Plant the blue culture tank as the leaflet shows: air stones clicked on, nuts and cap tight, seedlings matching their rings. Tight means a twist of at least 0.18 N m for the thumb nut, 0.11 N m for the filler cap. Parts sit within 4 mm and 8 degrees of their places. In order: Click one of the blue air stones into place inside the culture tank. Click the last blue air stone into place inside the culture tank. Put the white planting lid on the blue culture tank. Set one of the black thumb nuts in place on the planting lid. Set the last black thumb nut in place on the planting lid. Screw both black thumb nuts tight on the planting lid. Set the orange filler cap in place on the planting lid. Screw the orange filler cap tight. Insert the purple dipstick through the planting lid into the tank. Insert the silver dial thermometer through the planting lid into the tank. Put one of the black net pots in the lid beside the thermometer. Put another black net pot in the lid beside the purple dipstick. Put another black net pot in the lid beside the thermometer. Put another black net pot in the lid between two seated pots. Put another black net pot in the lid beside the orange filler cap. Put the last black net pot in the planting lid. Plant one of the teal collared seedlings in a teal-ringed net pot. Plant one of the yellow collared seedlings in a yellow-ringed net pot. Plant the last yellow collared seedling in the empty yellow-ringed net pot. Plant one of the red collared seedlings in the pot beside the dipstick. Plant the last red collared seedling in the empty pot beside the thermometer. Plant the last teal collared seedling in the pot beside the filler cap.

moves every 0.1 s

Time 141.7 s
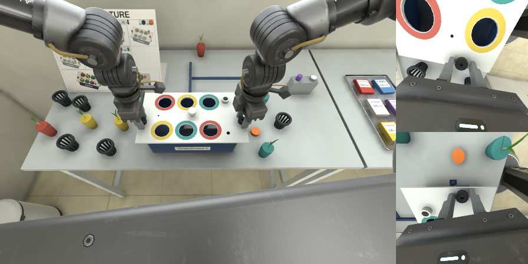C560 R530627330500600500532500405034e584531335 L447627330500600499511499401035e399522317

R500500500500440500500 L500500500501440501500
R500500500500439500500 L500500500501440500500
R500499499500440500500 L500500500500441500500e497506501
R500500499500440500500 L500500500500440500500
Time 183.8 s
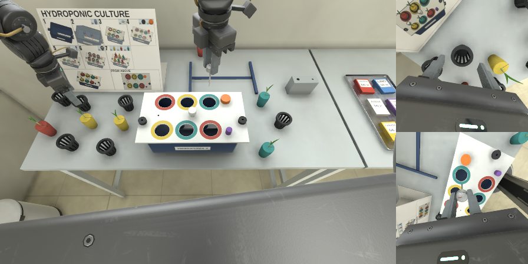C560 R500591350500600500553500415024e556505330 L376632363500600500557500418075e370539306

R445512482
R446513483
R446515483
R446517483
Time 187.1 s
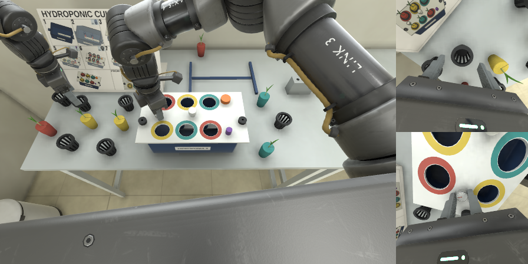C560 R459627338500600500553500415034e515532329 L376632363500600500557500418075e370539306

hold
hold
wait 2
R500500500 L501508501
L502516502500500499500
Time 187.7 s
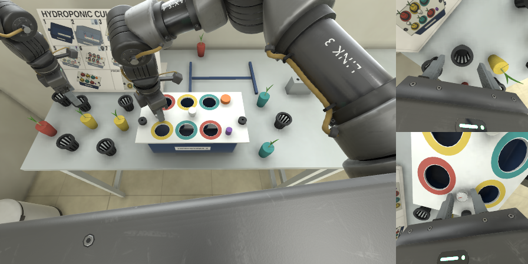C560 R459627338500600500553500415039e515532329 L376633363500600500557500418075e370540307

L502519501
L501515500
L500508500
hold
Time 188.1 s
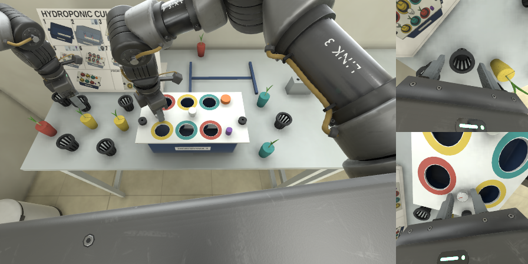C560 R459628338500600500553500415039e515532329 L377639363501600500557499418075e371544307

L501500500
L501500500500500500474
hold
L500501500
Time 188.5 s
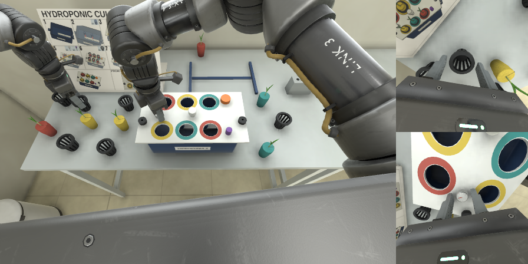C560 R459628338500600500553500415039e515532329 L377639363500600500557500418060e371544308

hold
hold
hold
L500501500500500500491
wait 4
R500489500 L500490499500500500504
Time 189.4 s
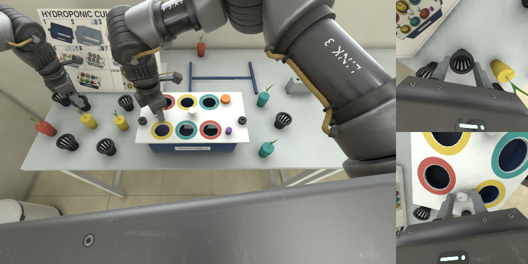C560 R459628338500600500553500415039e514532329 L377639364501600500557499418054e371544308

R503478500 L502479499
R515469500e519474502 L511466499
R532469500500500500536e533473507 L524461497
R546476501e546476511 L538464495
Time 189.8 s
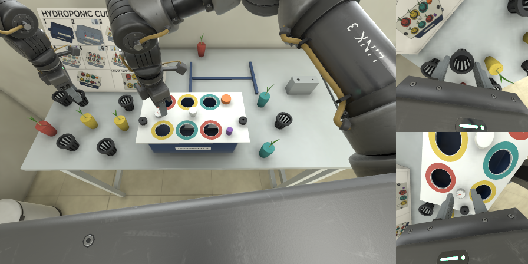C560 R465618338500600501553501415039e522524330 L381629363501600500557500418054e371537306

R555486502e553484513 L548471494
R559494502e555490512 L553479494
R559498502e556494510 L553484494
R558501502e555496507 L554487494e521486511
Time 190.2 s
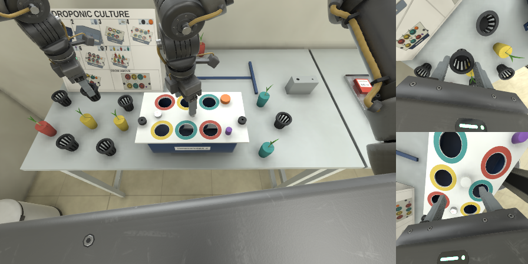C560 R486614338500600501553501415075e542519335 L400619360500600500557500418055e374531308

R558503501e554498504 L554489493e525483512
R558504501e554499501 L554490493e527486513
R559504501e555501499 L555491493
R557505501499500500500e554502496 L555492493500500500500
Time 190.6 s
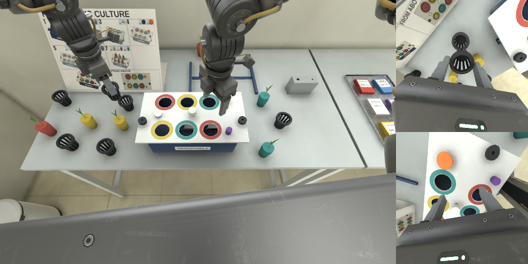C560 R509615339500600501553501415075e564519335 L421615358500600500557500418055e384526313

R557507501e554503493 L554493493
R557508501 L555494493e537489512
R558508502 L555494493e540487511
R558508502 L556494493
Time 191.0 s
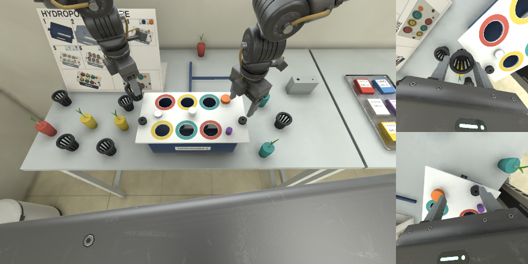C560 R531618339500600500553500415075e585520331 L442613355500600500557500418055e399522317

R558509501 L555495493
R557510501 L548499494
R557512501 L538502495
R556515502e545513475 L522503497
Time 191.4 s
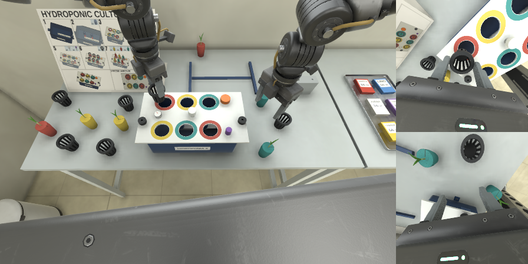C560 R554622340499600500553500415075e606525323 L461612352500600500557500418055e412522321

R552519501
R542522501e533524481
R530523500e524526487 L499500500
R517517501
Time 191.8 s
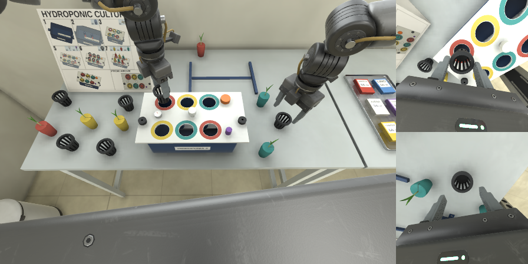C560 R571630340500600500553500415075e619534315 L463613352500600500557500418055e414523321

hold
hold
hold
hold
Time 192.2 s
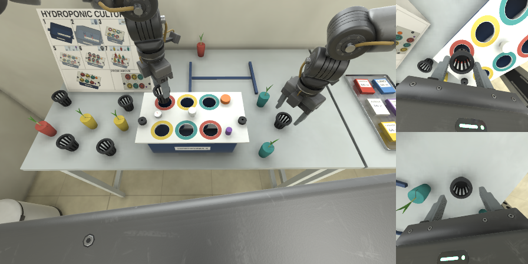C560 R573632340500600500553500415075e620535315 L463613352500600500557500418055e414523321

hold
L500510500
L500520501
L500529500
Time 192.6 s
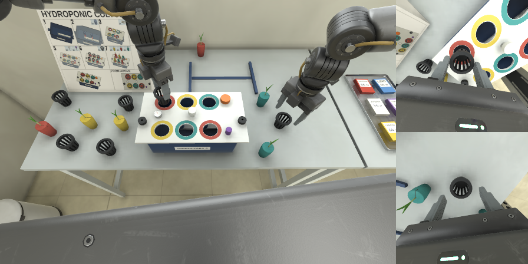C560 R573632340500600500553500415075e620535315 L463616352500600500557500418055e414525322

L500529501501500500500
L500525500
R500500499 L500518500501500500512
L500510499
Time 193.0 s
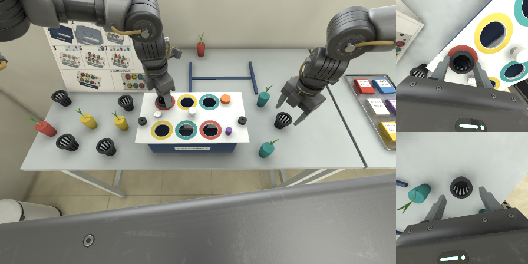C560 R573632340500600500553500415075e620535314 L463626352500600500557500418055e415532324

L500505500
hold
L500500500
hold
hold
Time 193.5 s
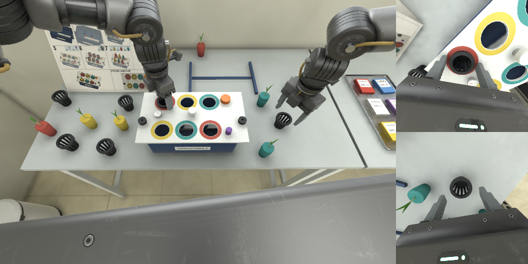C560 R573632340500600500553500415075e620535315 L464627352500600501557500418067e415533324

R501509502
R502517503
R501519502
R501515501e500513502
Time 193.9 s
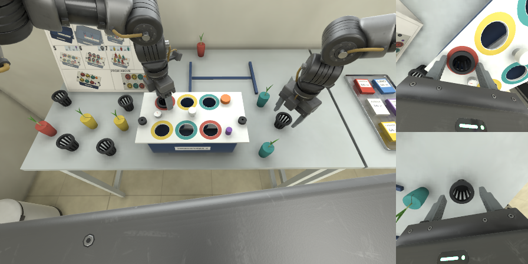C560 R573638341500600500553500415075e620538316 L463627352500600501557500418067e415532324

R500508500e500510501
hold
R500500500
R500500500500500500474
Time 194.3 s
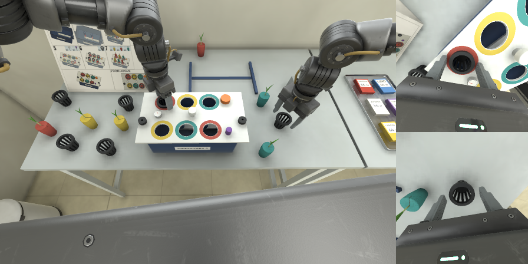C560 R573639341500600500553500415075e620541316 L463627352500600501557500418067e415533324

hold
R500501500
hold
hold
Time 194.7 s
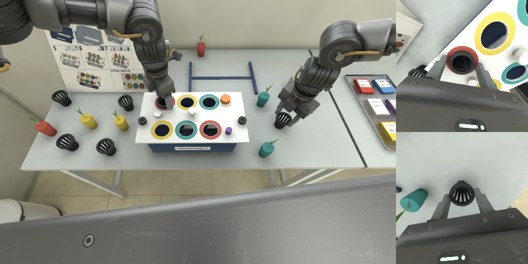C560 R573640341500600500553500415054e620541316 L464627352500600501557500418067e415533324

hold
hold
R500500500500500500492
hold
hold
R500500500500500500504
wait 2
R500490500 L500489500
R499477500 L497478499
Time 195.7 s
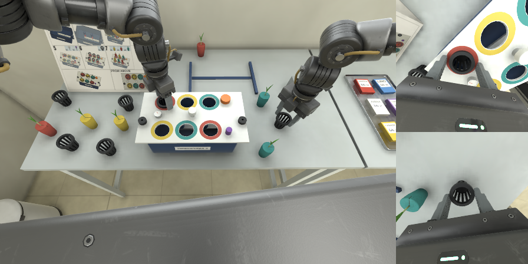C560 R573639341500600500553500415054e620540316 L464626352500600500557500418067e415532324

R497462499 L486467494
R493453497 L471465487500500500509
R486448496e495468496 L456471482e456475482
R478449494e488465500 L447481479
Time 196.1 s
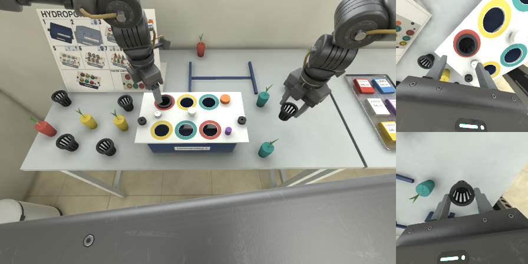C560 R571622340500600500553500415054e620531313 L454614349500600501557501418071e404522319

R469455492e480459504 L442491478499500500500
R462463490e472462509 L442496478
R456472489e466469514 L442499477
R451480487e462478517 L443500476
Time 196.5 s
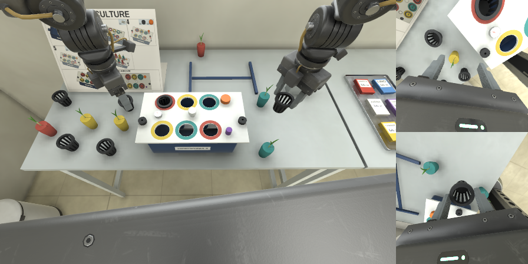C560 R557607337500600500553500415054e610517316 L432611340500600501557500418076e383520310

R448487486e458483519 L443502477
R447492486e454487520 L442503477
R447497486e452490520 L443506477
R446500486e449493519 L444508477
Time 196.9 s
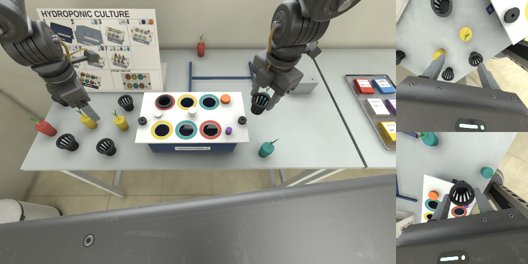C560 R537603332500600500553500415054e593511324 L409612331501600500557500418076e364521296

R446503486e447496517 L445512478
R447505486 L446516478
R448509486 L449524479
R450513487 L454531481
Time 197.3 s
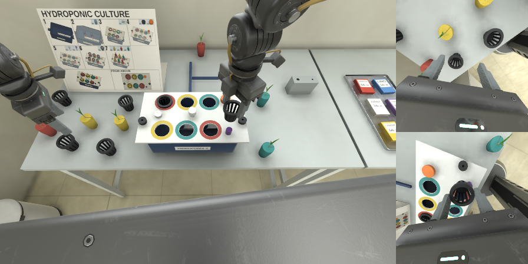C560 R515605326500600500553500415054e571510331 L388619323501600500557500418076e349528281

R461520490 L467537487
R474523493 L480536492
R488517497 L492524497
R497507499
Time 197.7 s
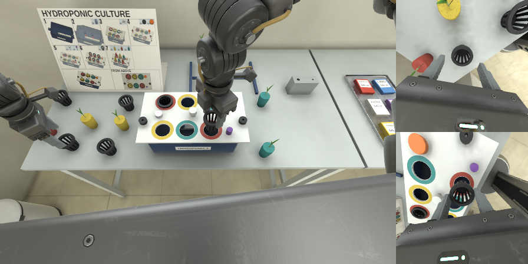C560 R504612323500600500553499415054e558516334 L378632319501600500557500418076e345536276

hold
hold
hold
hold
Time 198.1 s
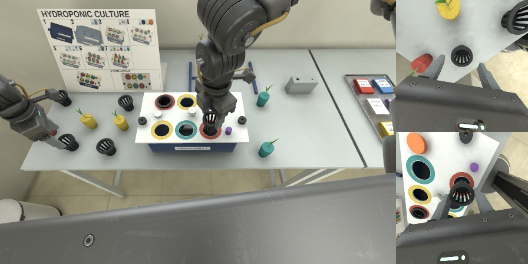C560 R503613323500600500553500415054e557516335 L378632319500600500557500418076e344536276

R500510501
R500521501e494513505
R500529500
R500529500
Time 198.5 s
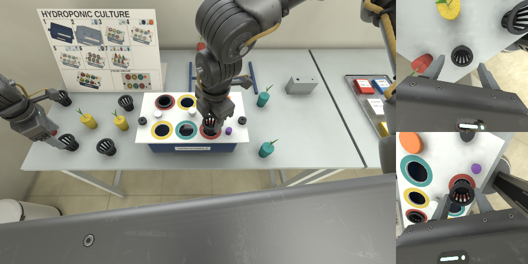C560 R503619323500600500553500415054e555521336 L378632319500600500557500418076e344536276

R500525500
R500519500501500500512
R501510500
R501505500
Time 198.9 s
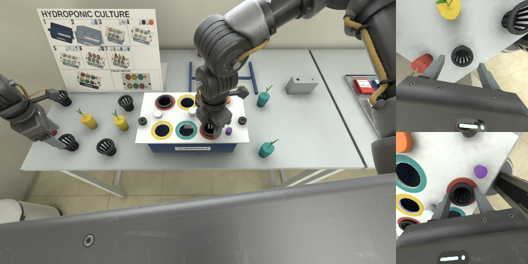C560 R503627323500600500553500415054e554527338 L378632319500600500557500418076e344537276

hold
R500500500
hold
hold
L501509500499500500500
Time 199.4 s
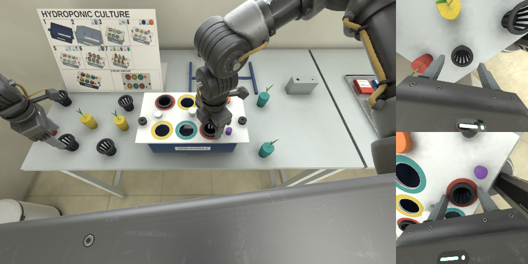C560 R503628324500600500553500415066e554528338 L378632319500600500557500418076e344537276

L501517501
L501520501
L500516500e499514502
hold
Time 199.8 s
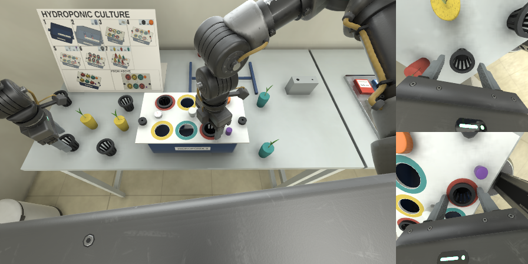C560 R503628323500600500553500415066e554528338 L378640319500600499557499418076e345541278

L500503499
hold
L501500500500500500474
hold
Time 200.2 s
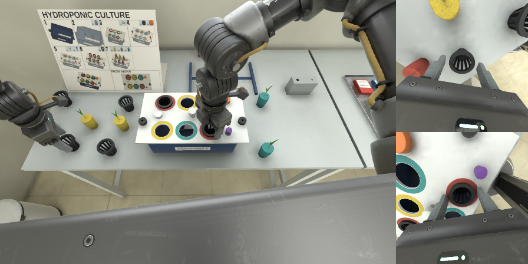C560 R503628324500600500553500415066e554528338 L378640319500600499557499418064e345542278

hold
L500500500
hold
hold
R500489500 L500490500500500500493
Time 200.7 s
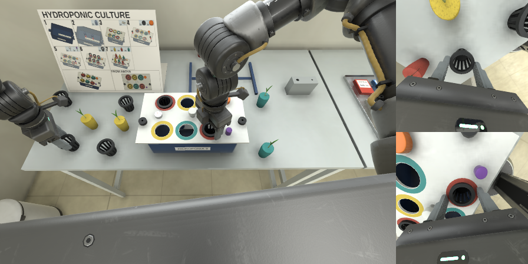C560 R503628324500600500553500415066e554528338 L378640319500600499557499418054e345542278

R502478502 L503479500500500500504
R511469512 L516469500500498500500
R523468523 L532465501500496501500
R532473533 L545467502500495501500
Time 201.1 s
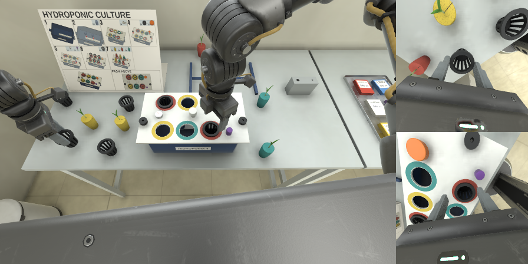C560 R508618328500600501553500415066e562521336 L384630320500600500559500419053e347537280

R538480539e543486489 L551471504500494501500e523478529
R540486543e541491489 L553474504500494500500e527478530
R538489542e536494490 L552476503500494499500e532472530
R533494536 L552476502500494499500e537468530
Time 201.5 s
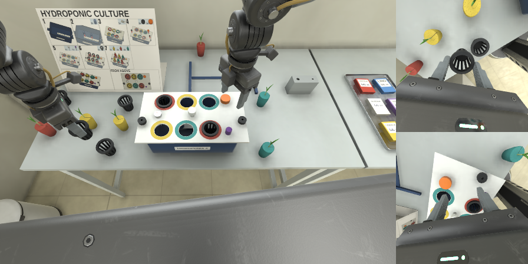C560 R522610343500600500553500415066e577515332 L404618320500600500565501424053e356527290

R527500529500500500500 L552477502499494500500e539470530
R517503517 L553478502499494500500e540477528
L554479503500494499500e541480525
R501500501 L554481503500494499500
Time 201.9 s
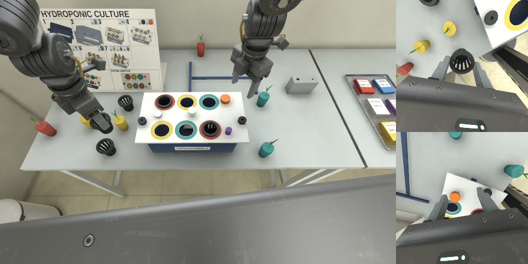C560 R529611351499600499553500416066e582517331 L424610321499600500572500430053e372517301

L555482503500494500500
L556485503500494500500
L557489503500494500500
L556498503500495500500
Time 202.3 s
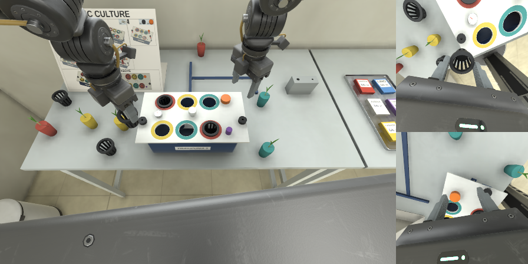C560 R530610351500600500553500415066e582516331 L446604322499600500577500436053e391512310

L553509503500495500500e550503521
L539521502501495499500
L524528501501495499500
L509521500
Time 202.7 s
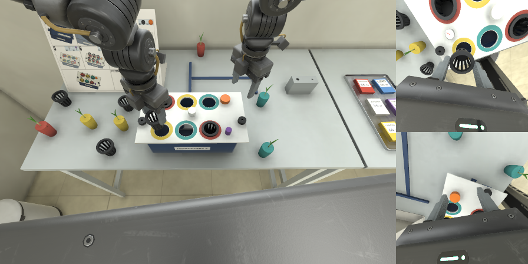C560 R529611351500600500553500415066e582517331 L462610323499600500581500442053e407516318

L502509500
L499501500
hold
hold
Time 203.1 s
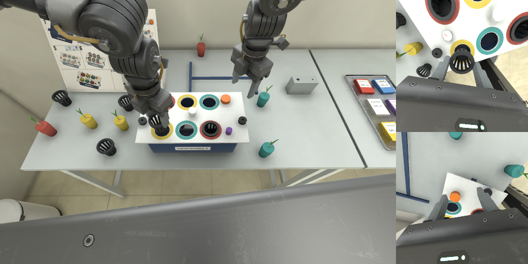C560 R530611351500600500553500415066e582517331 L463613323500600500582500442053e408518319

L500510500
L500521500
L500529500
L500529500
